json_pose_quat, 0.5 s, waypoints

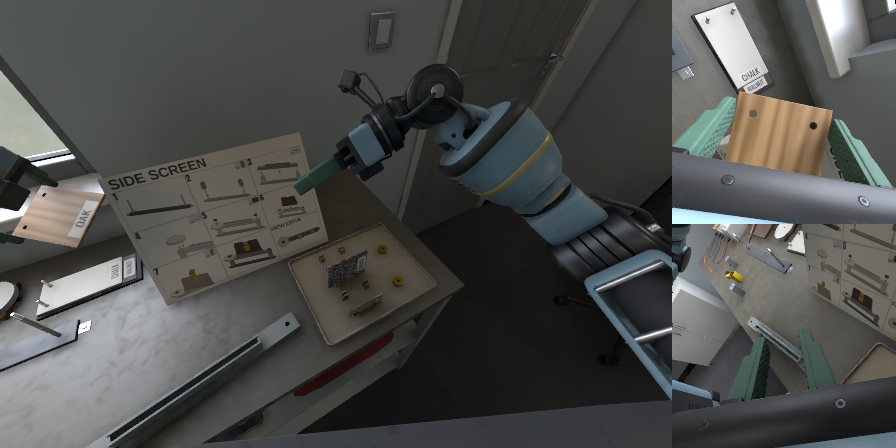R 496 18 320, -14 85 -51, 89 -12 -44, 29. L 510 463 284, 47 31 -83, 88 -25 41, 89. Base. Head -4 47. Camera 182 -6 558, 68 -5 -73, -7 -100 0
{"right": {"position": [0.496, 0.018, 0.320], "rotation": [0.448, -0.718, -0.491, -0.207], "gripper": 0.029}, "left": {"position": [0.510, 0.463, 0.284], "rotation": [0.034, 0.734, 0.611, 0.293], "gripper": 0.089}, "base": [0.000, 0.000, 0.000], "head": [-0.075, 0.814]}

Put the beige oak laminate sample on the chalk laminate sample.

{"right": {"position": [0.537, -0.110, 0.173], "rotation": [0.373, -0.561, -0.707, -0.216], "gripper": 0.032}, "left": {"position": [0.529, 0.574, 0.138], "rotation": [-0.126, 0.603, 0.765, 0.188], "gripper": 0.076}}
